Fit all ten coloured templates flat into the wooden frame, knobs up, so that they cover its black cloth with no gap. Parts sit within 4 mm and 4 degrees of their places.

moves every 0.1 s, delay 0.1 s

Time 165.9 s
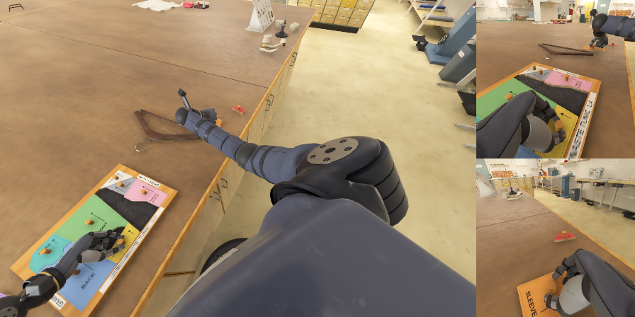C555 R466642413477579557593500538014t515526625i515567626m506543574r490540566l478540559e516609327 L413641267554581524540502408006t516467625i516437625m507455566r490459559l478460554e423611157

R501502500t500505500i500495500 L500488500t499513500i499490500m500502504r500501504l501501503
Rt500505500i500494500 L497481498500499500500t499510500r500501505l501502503e496497500
Rt500505500i500494500 L485478490500495500500t499505500m499500505r500501503l501501503
Rt500505500i501494500 L472480481500489499500r500500502l500500502
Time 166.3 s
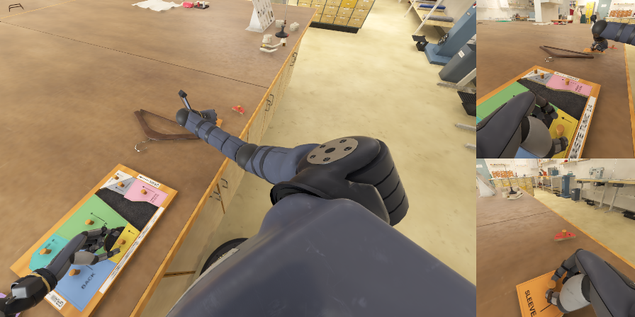C555 R466643413476579557593500538005t515532625i516559626m506543574r490540566l478540559e516610326 L410634265553581526543502410023t515480625i515427625m507457571r490460564l479461557e421609156

Rt500500499 L464487475500481499500r500500502
R500498500t500505498i501495498 L461494473500475500500l500500502
R500491500t501510497i501491496m500500497r500500497l501500498 L459498471500473500500m500500501l500500501e522497480
R499482499t502514496i502489495 L455500470500473500500e523502486
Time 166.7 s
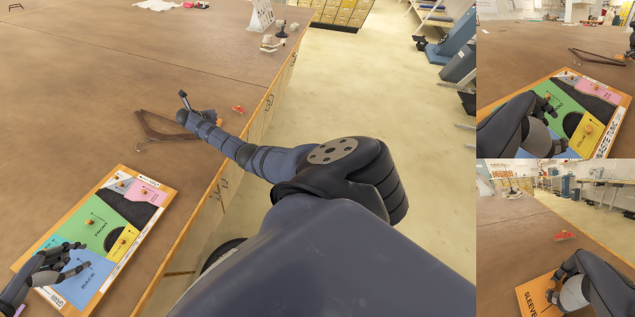C555 R466643413477579557593500538003t515532624i516557626m506543574r490540566l478540559e517610327 L396630255544581540566501425024t515480625i515426625m506456573r490460566l479461559e424605148

R497472492500498500500m500500497r500500497l501500497 L453501468500473500500e521505492
R493467483500495500500m500500497r500500497 L453501467499473499500
R490474474500487500500t501511497m500500497l500500498 L453501467499472500500
R489486469500478500500m500500497r500500497l500500498e528515493 L453501468500472500500
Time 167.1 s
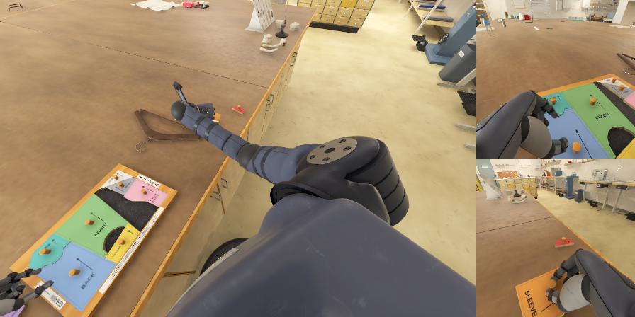C555 R463629406471579555588500547002t515534624i517557625m506544569r490540562l479540556e520611326 L372630240522580555592500462024t515480625i515426625m506456574r490460566l479461559e435607143

R492495473500474500500e535514495 L457502471500472500500
R493498479500473500500i501489497m500500497r500501497l500501498e535511497 L461502474500473500500
R491500477500473500500e533509497 L464507477500479500500
R489500471500474500500t502511496m500500497r500501498l500501498e531507496 L468511480500487500500
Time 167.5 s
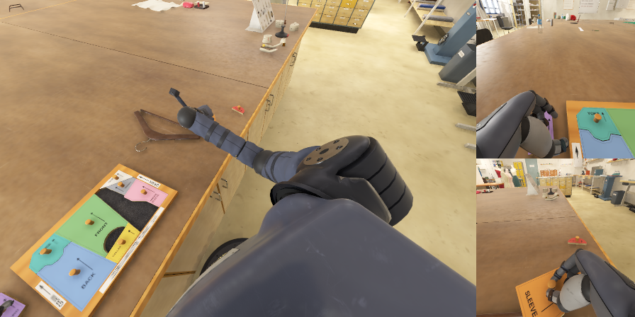C555 R459628396454579542567500574002t515534624i516557626m506544566r490541559l479540554e531616324 L356631230503580560600500495024t515480625i515426625m506456574r490460566l479461559e438611147

R487500467500474500500e529505497 L480515488499493500500
R486500466500473500500t502511497i502489496m500501498r500501498l500501498e528502498 L492515495
R487500467500473501500e526500500 L499510499
R488499468500474501500e524498502 L500503501500500501500
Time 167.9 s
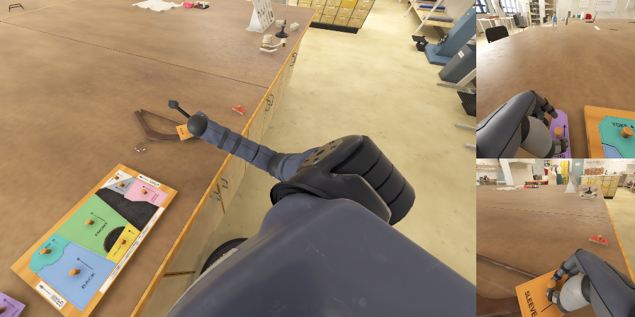C555 R453628381442579521534499594003t515533624i516557626m507544564r490542557l478541551e543618323 L349637225498580560600499504024t515480625i515426625m506456574r490460566l479461559e438614150

R487500468499474500500m500500499r499502499e521496504
R486500467499473500500e518493506
R485500467500473500500e515492508
R485499468500474500500e512491510
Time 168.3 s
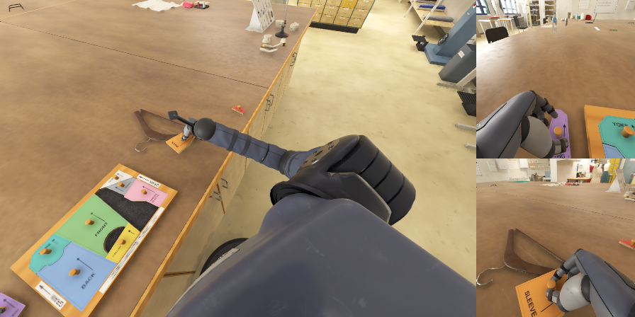C555 R446628364439579494490500599003t515533624i516557626m507545563r490543556l478542551e554616326 L349637225498580560600500504024t515480625i515426625m506456574r490460566l479461559e438614150

R485499468500474501500e508489511
R484499468499474501500
R484500468499473500500
R483500468500473500500
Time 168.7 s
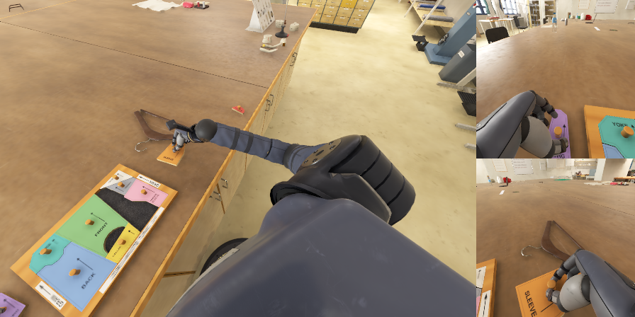C555 R440629351444579473457500590003t515533624i516557626m507545563r489543556l478542551e556612329 L349637225498580560600500504024t515480625i515426625m506456574r490460566l479461559e438614150

R483499467500474500500
R483499467500474500500 L500500499
R483499467500473500500
R482500467499473500500
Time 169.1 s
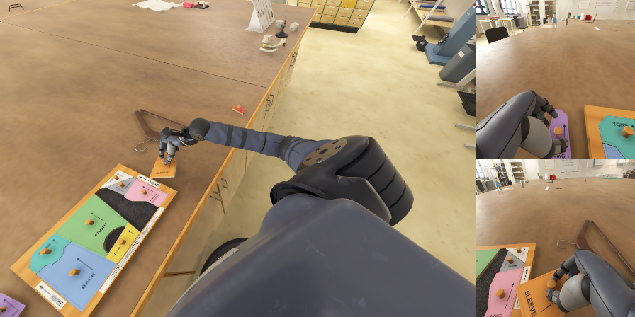C555 R433628333462579452422500563003t515533624i516557626m507545563r489543556l478542551e550607335 L349637225498580560600500504024t515480625i515426625m506456574r490460566l479461559e438614150

R482499467499474500500
R482499467500474500500
R482499466500474500500
R482500466500474500500
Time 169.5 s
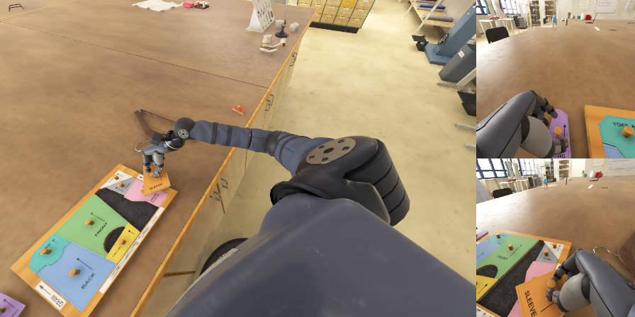C555 R426628318483579441404500528003t515533624i516557626m507545563r489543556l478542551e537605337 L349637225498580560600500504024t515480625i515426625m506456574r490460566l479461559e438614150

R483500468500474500500
R484500471500473500500
R484500469500473501500
R483503466500475501500
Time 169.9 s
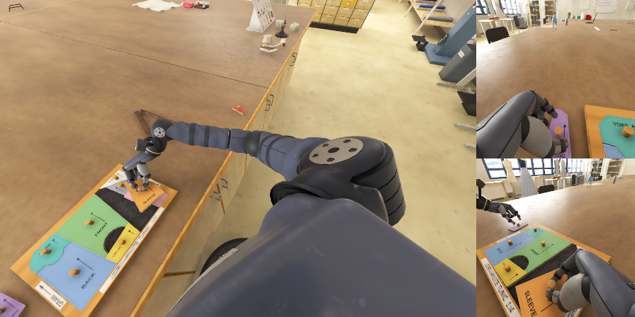C555 R420629304507579439401500488003t515533624i516557626m507545563r489543556l478542551e519603334 L349637225498580559600500504024t515480625i515426625m506456574r490460566l479461559e438614150

R485509467500482500500
R488514472500489500500
R494516483500495500500 L501500501
R498515495
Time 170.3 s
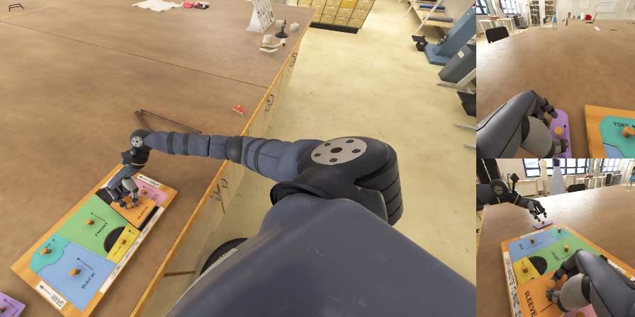C555 R416633293519578441405500469003t515533624i516557626m507545563r489543556l478542551e509602329 L349637225498580560600500504024t515480625i515426625m506456574r490460566l479461559e438614150

R500509500
hold
L500499499
hold
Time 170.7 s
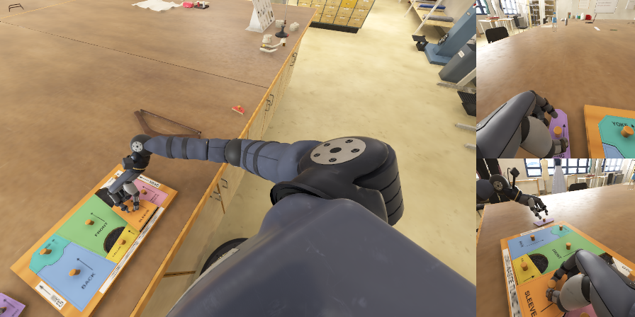C555 R415636292519578441405500469003t515533624i516557626m507545563r489543556l478542551e507603327 L349637225498580560600500504024t515480625i515426625m506456574r490460566l479461559e438614150

Rt503512496
R499501501500501501500
R499503501500502501500
R499504500
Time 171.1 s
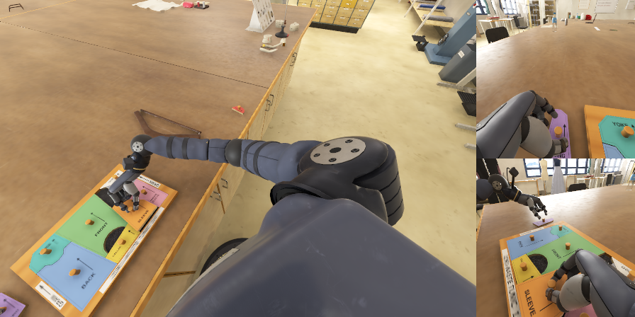C555 R415637292518579441405499470003t516534624i516557626m507545563r489543556l478542551e508604327 L349637225498580560600500504024t515480625i515426625m506456574r490460566l479461559e438614150

R500504500 L500500500
R500505500
R500506500t501511497
R500506500
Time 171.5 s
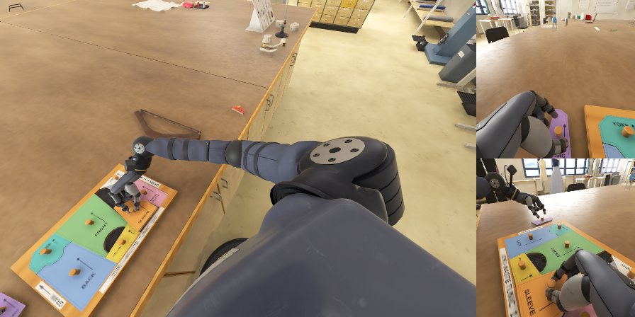C555 R415639292517579441404499471003t517533624i516557626m507545563r489543556l478542551e508605327 L349637225498580560600500504024t515480625i515426625m506456574r490460566l479461559e438614150

R501506500
R502506500
R502507500
hold
hold
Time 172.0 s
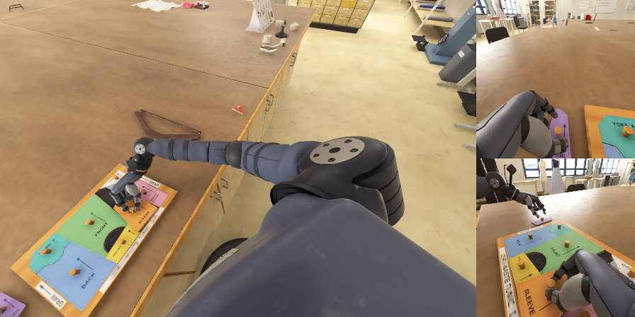C555 R414639293517579440404498471003t517533624i516557625m507545563r489543556l478542551e508605327 L348637225498580560600500504024t515480625i515426625m506456574r490460566l479461559e438614150

R502501500
R502497500t499511497
R501494500
R501493501 L500499501
hold
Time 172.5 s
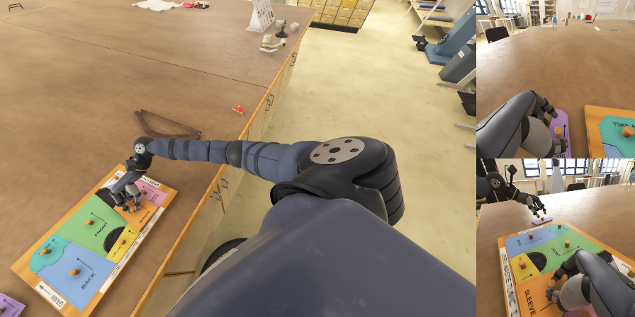C555 R415638293517579441404499471003t516533624i516557626m507545563r489543556l478542551e508605327 L349637225498580560600500504024t515480625i515426625m506456574r490460566l479461559e438614150

hold
hold
R498500498500498500500 L500500499
R497501497498497500500
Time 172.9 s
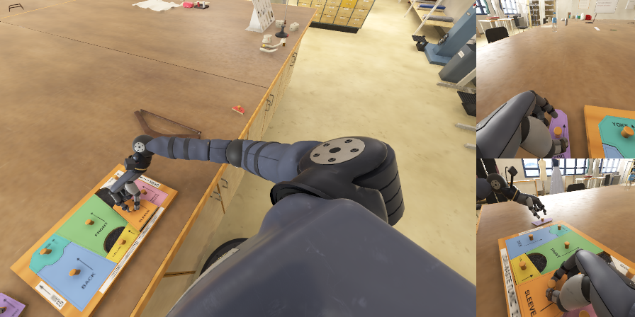C555 R415637293517579441404499471003t516533624i516557626m507545563r489543556l478542551e508604327 L349637226498580560600500504024t515480625i515426625m506456574r490460566l479461559e438614150

R498502500494498502500
R500504502490500504500
R501506502492500503500
R501505501
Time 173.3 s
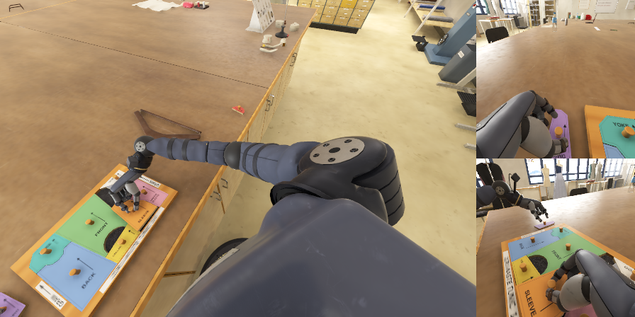C555 R415639292516573434405493469003t516533624i516557626m507545563r489543556l478542551e507606324 L349637225498580560600500504024t515480625i515426625m506456574r490460566l479461559e438614150

R500502500
R500501500
R501501501
R502500502
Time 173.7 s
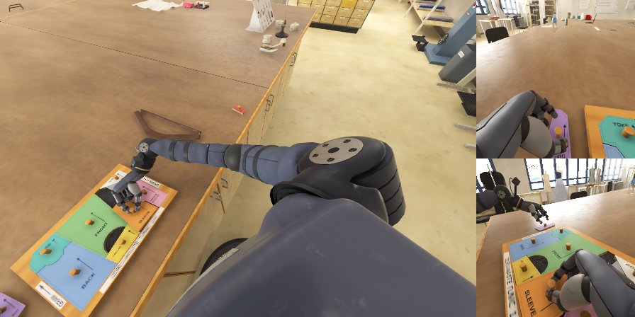C555 R414640293516572433405492469003t516533624i516557626m507545563r489543556l478542551e507606324 L349637225498580560600500504024t515480625i515426625m506456574r490460566l479461559e438614150

hold
hold
R500501499503500499500
R500502498506500498500
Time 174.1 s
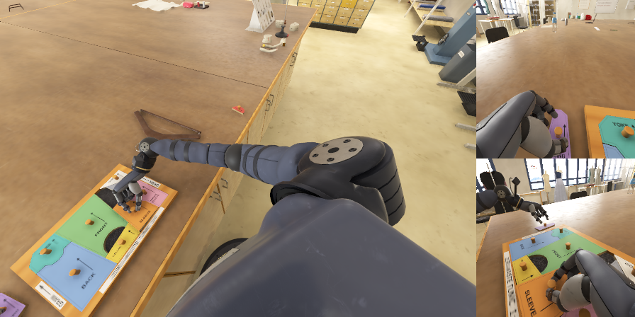C555 R415640293516572433405492469003t516533624i516557626m507545563r489543556l478542551e507606324 L349637225498580560600500504024t515480625i515426625m506456574r490460566l479461559e438614150

R499502498507500497500
R499502498506500497500e498494505
R499501499504500499500
R500502500
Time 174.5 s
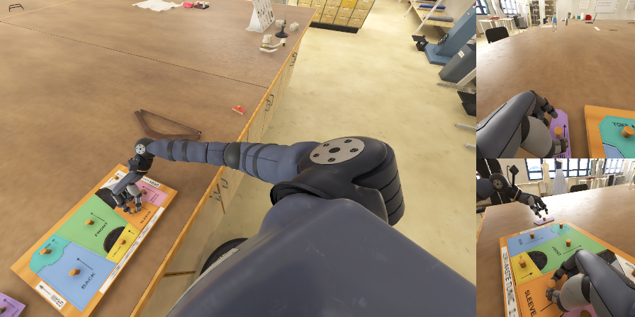C555 R415641292519577440405499468003t516533624i516557626m507545563r489543556l478542551e507605326 L349637225498580560600500504024t515480625i515426625m506456574r490460566l479461559e438614150

hold
hold
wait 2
Rt500508498i501491497 L500506500t500495500i500504500
R500500500499500499500t500503499i500497499 L499512499t500494500i500505500
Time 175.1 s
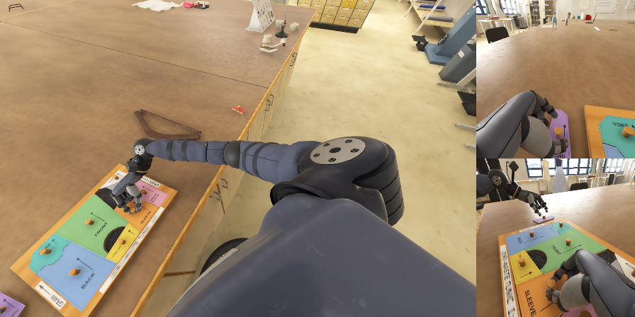C555 R415641292519578441405499468003t516533624i516557626m507545563r489543556l478542551e507604326 L349637225498580560600500504024t515480625i515426625m506456574r490460566l479461559e438614150

Rt500499500i500501500 L499513499t500494500i500505500
Rt500498500i500502500 L500511500t500495500i500505500
R501499500t500497500i500503500 L501508500t500495500i500505500
R501496500t500496500i500504500 L500505500t500495500i500505500
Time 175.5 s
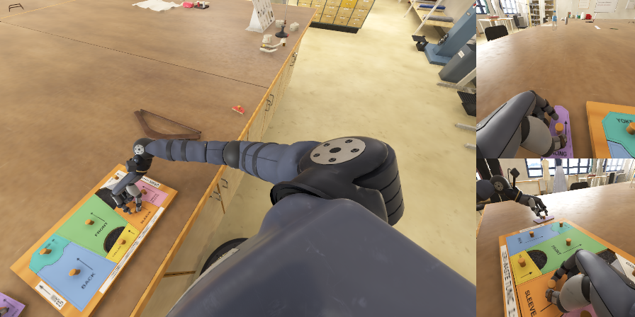C555 R415641292520578440405500468006t516531624i516559626m507545563r489543556l478542551e506604326 L348642225498580560600500504013t515472625i515433626m506456574r490460566l479461559e439615151

R500488500t500489500i499512500m500499505r500498504l500498504 Lt500495500i500505500
R502479503500501500500i499512500m500499504l500499503 Lt499495500i500505500
R510476517500504500500m500499508r500498507l501498505 Lt499494500i500506500
R521479531500509500500m500500506r500500504l501500503 Lt499496500i500506500
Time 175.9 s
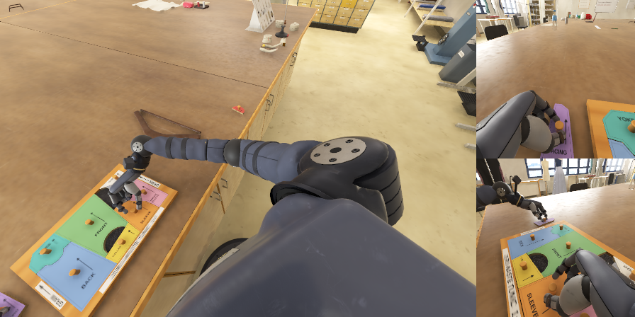C555 R415635294519578440405500470021t516521625i515571626m507544567r490541559l478540554e509603330 L348643225498580560600500504005t516467625i515439626m506456574r490460566l479461559e439615151

R527487538500517500500m500500506r500500504l500500503 Lt499498499i500503500
R528495539500523500500m500500502l500500502 L501499501t500493497i501505498
R531499543499525500500m500500502r500500502 L501492501t500489496i502509496m500500497r500500497l501499498
R533500547499523500500l501500501e557498512 L500482501t500492498i501507498
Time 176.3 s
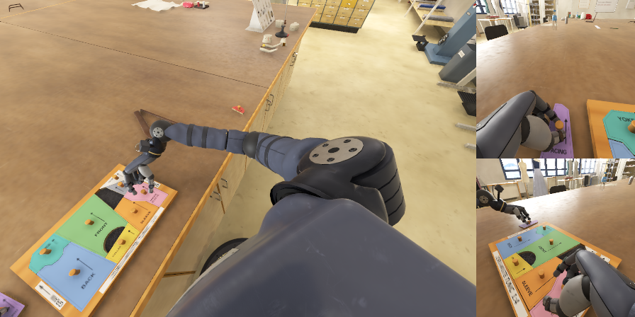C555 R426630310502578438400499497024t515520624i515573626m507543573r490541564l478540558e531604337 L348643225498580560600500504002t515466625i516441626m506456574r490460566l479461559e439615151

R535500550500522500500r500499501l501500501 L503471507t501494498i501505498m500500497r500500497l501500497
R535500550500522500500 L508466517m500500497r500500497l500500498
R536501550500522500500r500499501 L515474532500501500500t501494499i501506498m500500497l500500498
R535501550500522500500l500499501 L521485545m500500497r500499498l500499498
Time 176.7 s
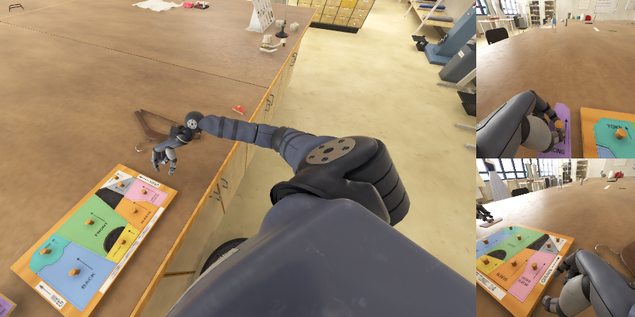C555 R440630332480578440405499530024t515520624i515573626m507543574r490540565l479540559e554601340 L351631230498580560600500504002t515465624i516440625m506456570r490460562l479460556e435615153

R535500549499522500500 L524494552500501500500m500500497r500499498
R535500549499522500500 L525498553500502500500
R535501549500522499500 L525499553m500500499
R535501549500522499500 L525499552
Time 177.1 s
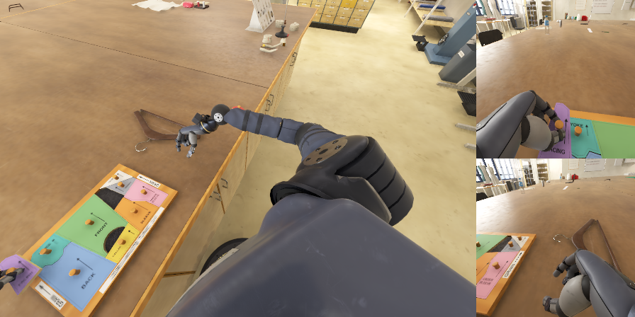C555 R453630351464577448418499557024t515520624i515573626m507543574r490540566l478539560e567597339 L360629250499580559600500502002t515465625i516440626m506456567r490459560l479459554e434620163

R534500549500522500500 L525500552501501500500
R534500548500522500500 L525500553501502500500e499511541
R535501548500522500500e521484498 L525500554500502500500e499508543
R535501548500522499500 L525500553e503507545
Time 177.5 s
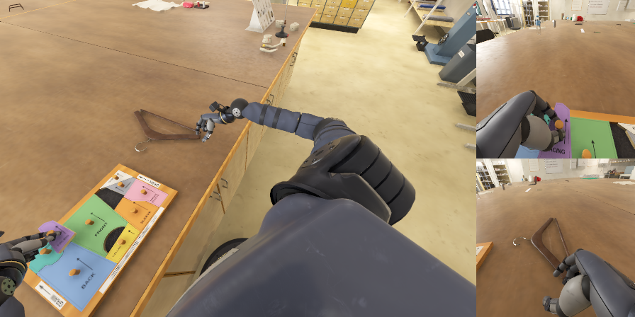C555 R467630373449578463441500581024t515520624i515573626m507543574r490540566l478539560e580591338 L370628273500580560600500500002t515465625i516440626m506456567r490459560l479459554e433626181

R534500549500522499500 L525501552500501500500e506505544
R533500548500522500500 L524504550500502500500e506503540
R533500548501523500500 L520510542e499499526
R533500548501523500500 L515516530t502494498e497498513
